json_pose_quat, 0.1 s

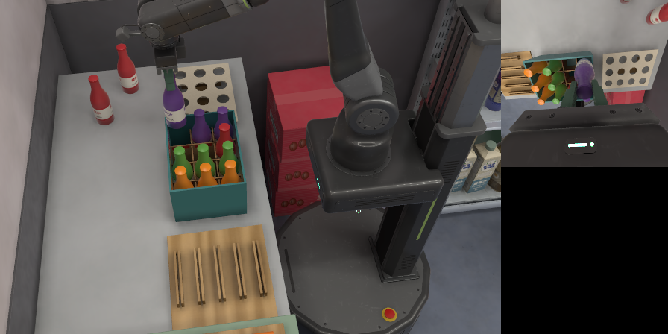R 512 -132 284, 0 0 -100, 1 -100 0, 27. Base. Camera 453 873 1238, -8 -60 -79, -99 14 0
{"arm": {"position": [0.512, -0.132, 0.284], "rotation": [0.001, 1.000, 0.005, 0.001], "gripper": 0.027}, "base": [0.000, 0.000, 0.000]}

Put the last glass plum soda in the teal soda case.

{"arm": {"position": [0.512, -0.131, 0.256], "rotation": [0.000, 1.000, 0.000, 0.001], "gripper": 0.000}}
